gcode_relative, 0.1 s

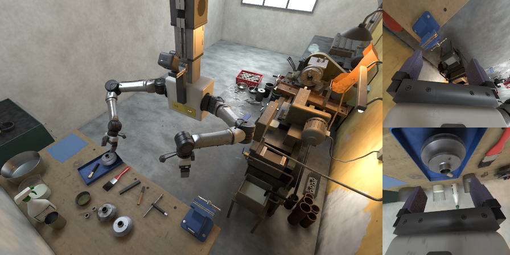R 559 -358 1017, 62 -4 -79, 8 100 1, 94. L 556 315 1304, 3 -2 -100, -78 -62 -1, 94. Base. Camera 980 621 2075, -61 -38 -70, -53 85 0

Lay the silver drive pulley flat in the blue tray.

T1 G91 G1 X-7.7 Y0.6 Z18.0
